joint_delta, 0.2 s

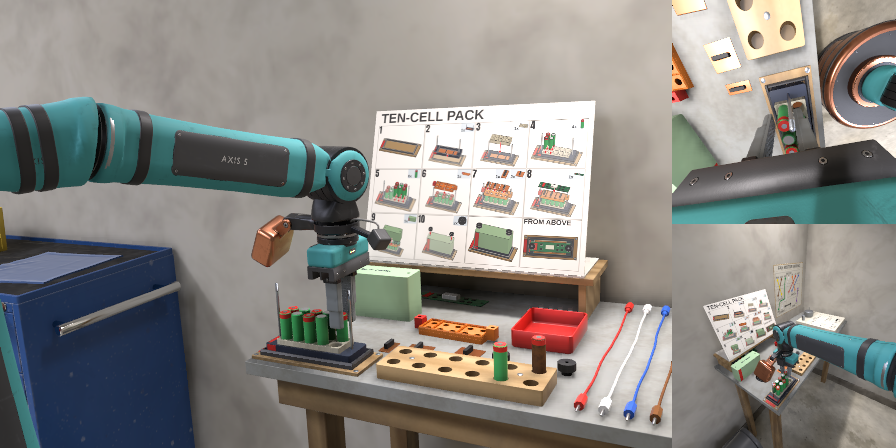R joints -18 -11 114 0 77 -109, 515 150 70, 0 0 -100, -80 -61 0, 27. Base. Camera 140 -806 412, 36 91 -19, 92 -38 -7

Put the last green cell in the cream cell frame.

R500500500500500500505 B500500500
